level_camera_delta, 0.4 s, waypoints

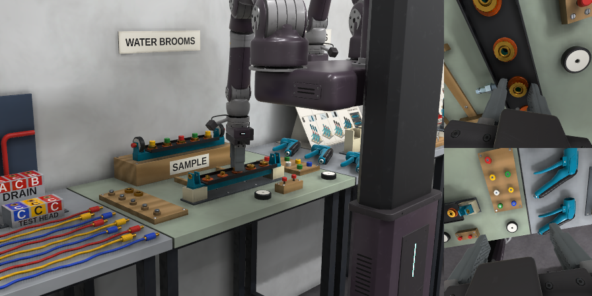R 309 223 1815, 0 100 0, 73 0 68, 94. L 48 423 1581, 0 100 1, 26 1 -97, 34. Base. Camera 1298, 0 23 97, 100 0 0

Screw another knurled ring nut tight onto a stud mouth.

R500500500500500500500 L500499500501397499500 B500500500
